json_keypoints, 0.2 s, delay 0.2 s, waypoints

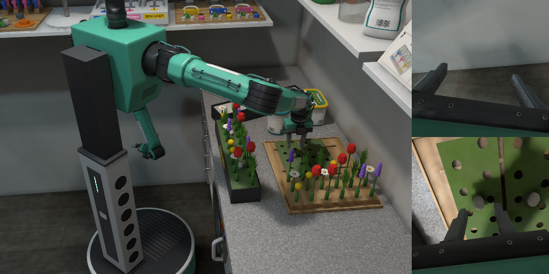R 374 -635 990, -1 0 -100, 69 -73 0, 46. L 330 286 586, 24 86 -44, 59 -49 -64, 110. Base. Camera -894 -1175 1939, 65 52 -56, 62 -79 -2
{"right": {"points": [375.0, -634.9, 1110.1, 351.4, -611.3, 990.2, 396.7, -659.4, 990.0]}, "left": {"points": [301.6, 182.4, 639.7, 368.2, 254.3, 544.7, 291.6, 318.0, 628.2]}, "base": [0.0, 0.0, 0.000]}

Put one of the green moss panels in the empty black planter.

{"right": {"points": [370.9, -634.5, 1087.8, 346.8, -610.2, 968.1, 391.7, -658.6, 967.4]}, "left": {"points": [301.6, 183.2, 639.5, 368.5, 254.5, 544.3, 292.0, 318.8, 627.5]}, "base": [-0.2, -0.1, -0.001]}
